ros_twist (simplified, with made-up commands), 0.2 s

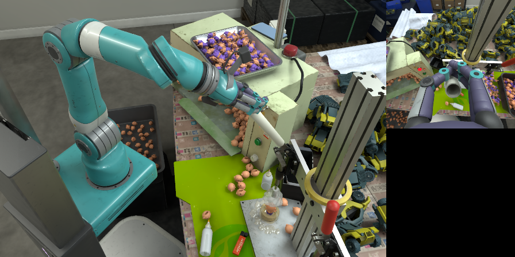R 212 -399 1272, 63 -55 -55, -66 -75 0, 0, tips 0 0 121, 10 4 123, -10 4 122. Camera -274 -609 1710, 55 44 -71, 60 -80 -3

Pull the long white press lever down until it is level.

twist: {linear: {x: -0.108, y: 0.118, z: -0.116}, angular: {x: 0.03, y: 0.06, z: -0.01}}
gripper: {position: 0.000}
thumb: {thumb_x: 0.000, thumb_y: 0.014, thumb_z: -0.009}
index: {index_x: 0.000, index_y: -0.013, index_z: -0.007}
middle: {middle_x: 0.000, middle_y: -0.013, middle_z: -0.007}
